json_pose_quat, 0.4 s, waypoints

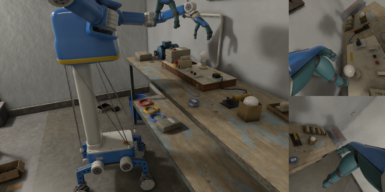R 321 -503 1221, 1 0 -100, 58 -82 0, 96, tips 15 -12 123, 21 106 124, 4 106 125. L 711 24 1068, 0 0 -100, -67 74 1, 78, tips 15 0 124, 21 -93 125, 4 -93 125. Base. Camera 109 -1340 1298, 12 90 -41, 99 -15 -5
{"right": {"position": [0.321, -0.503, 1.221], "rotation": [0.001, 0.953, 0.302, 0.004], "gripper": 0.096, "thumb": [0.015, -0.012, 0.123], "index": [0.021, 0.106, 0.124], "middle": [0.004, 0.106, 0.125]}, "left": {"position": [0.711, 0.024, 1.068], "rotation": [0.001, 0.358, -0.934, -0.003], "gripper": 0.078, "thumb": [0.015, 0.000, 0.124], "index": [0.021, -0.093, 0.125], "middle": [0.004, -0.093, 0.125]}, "base": [0.000, 0.000, 0.000]}

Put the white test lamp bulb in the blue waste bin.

{"right": {"position": [0.321, -0.502, 1.221], "rotation": [0.000, 0.954, 0.301, 0.001]}, "left": {"position": [0.733, 0.010, 1.002], "rotation": [0.001, 0.339, -0.941, 0.001], "gripper": 0.077, "thumb": [0.015, -0.001, 0.124], "middle": [0.004, -0.094, 0.125]}}
